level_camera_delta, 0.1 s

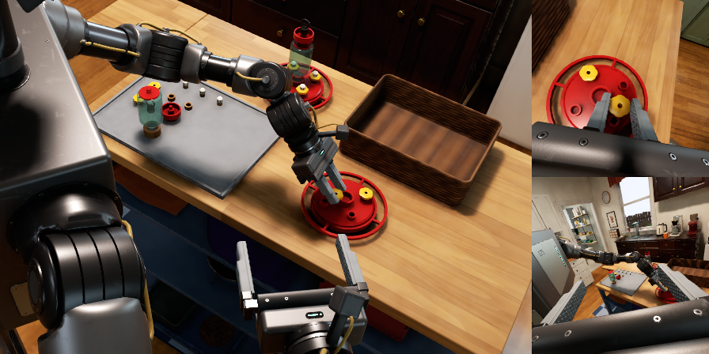R 77 609 433, -15 7 99, 99 1 15, 110. L 228 1021 885, 56 77 -29, -46 0 -89, 31. Camera 1985, 5 74 67, 100 -7 0

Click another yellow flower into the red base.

R499500501 L511502491500501500470
